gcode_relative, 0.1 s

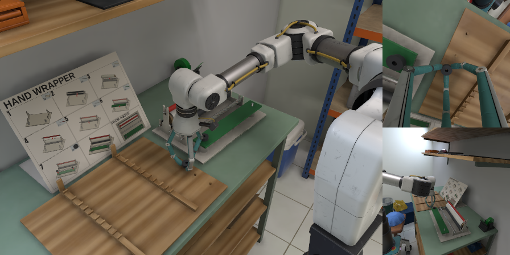R 493 -7 866, 1 0 -100, -4 100 0, 23, tips 0 -18 198, 16 10 199, -15 9 199. Base. Camera -79 510 1616, 57 -54 -62, -68 -73 1

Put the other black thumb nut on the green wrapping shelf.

G91 G1 X-0.1 Y-2.0 Z13.1 A-0.1 B0.2 C1.7 S8.3
